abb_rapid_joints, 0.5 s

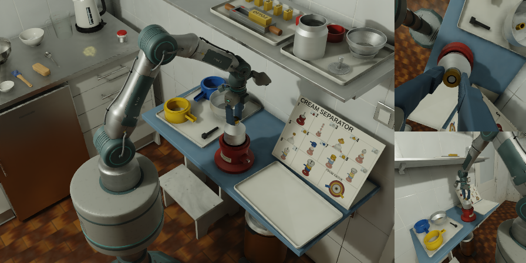R joints -1 26 103 1 51 71, 566 16 239, 1 1 -100, 94 34 1, 34. Torso joints 268. Base. Camera -201 -1200 1449, 32 67 -67, 89 -46 -4
MoveAbsJ [-1.4,25.8,102.9,0.7,50.5,70.9], vmax, fine, tool0;
g_MoveTo 33.8;
Set_torso [268.2];
Set_base [0.0,0.0,0.0];

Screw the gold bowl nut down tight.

MoveAbsJ [-1.5,26.0,102.6,0.4,51.1,72.2], vmax, fine, tool0;
g_MoveTo 48.8;
Set_base [0.1,-0.1,0.0];
